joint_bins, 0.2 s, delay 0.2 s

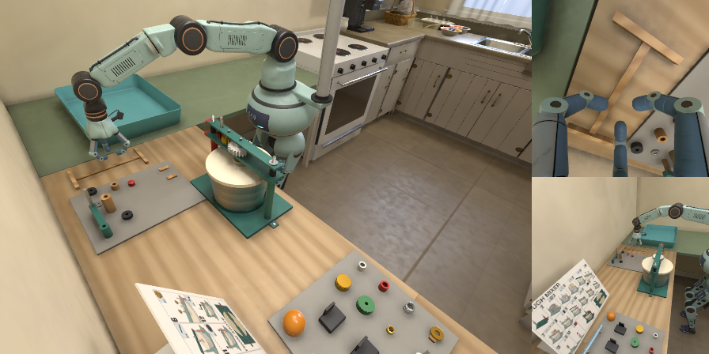R joints 9 71 41 1 63 -99, 676 -116 55, 1 0 -100, 1 100 0, 37, tips 0 -27 132, 23 13 132, -23 13 133. Torso joints 306. Base. Camera 828 817 661, -55 -53 -64, -74 67 7

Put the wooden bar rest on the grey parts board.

128 137 121 128 126 128 66 128 128 128 128 128 128 128 128 128 128 128 128 128
